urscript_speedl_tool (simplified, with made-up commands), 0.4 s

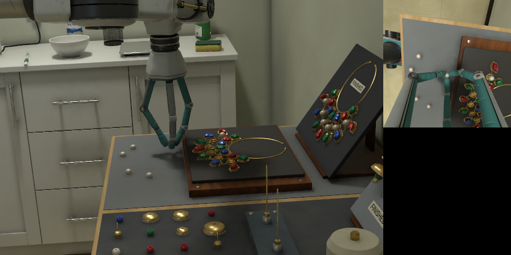R -65 463 1276, 0 100 0, 94 0 -34, 10, tips 0 -11 199, 10 6 199, -10 6 199. Base. Camera 489, -1 32 95, 100 4 0

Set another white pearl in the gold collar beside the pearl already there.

speedl(in_tool([0.031, 0.134, -0.062, 0.00, 0.00, 0.00]), a=5)
rq_move(245)
set_thumb([0.000, 0.000, 0.000])
set_index([0.000, 0.000, 0.000])
set_middle([0.000, 0.000, 0.000])
set_base([0.000, 0.000, 0.000])
